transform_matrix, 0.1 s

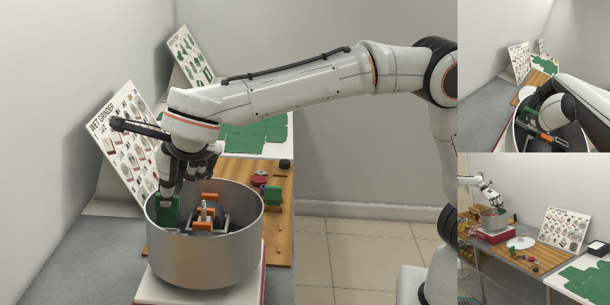R 644 157 1039, 24 -6 -97, 22 -97 12, 8, tips 21 53 177, 33 82 178, 10 82 178, -14 60 79, -31 59 72. Base. Camera 264 991 1541, 27 -87 -41, -95 -30 1
matrix: 0.946 0.217 0.242 0.644 0.238 -0.969 -0.064 0.157 0.221 0.118 -0.968 1.039; gripper: 0.008; thumb: 0.021 0.053 0.177; index: 0.033 0.082 0.178; middle: 0.010 0.082 0.178; ring: -0.014 0.060 0.079; little: -0.031 0.059 0.072
base: 0.000 0.000 0.000

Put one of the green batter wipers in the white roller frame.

matrix: 0.944 0.216 0.251 0.644 0.241 -0.968 -0.075 0.158 0.227 0.132 -0.965 1.034; gripper: 0.000; thumb: 0.025 0.088 0.162; index: 0.031 0.067 0.172; middle: 0.008 0.065 0.170; ring: -0.014 0.060 0.080; little: -0.030 0.059 0.073
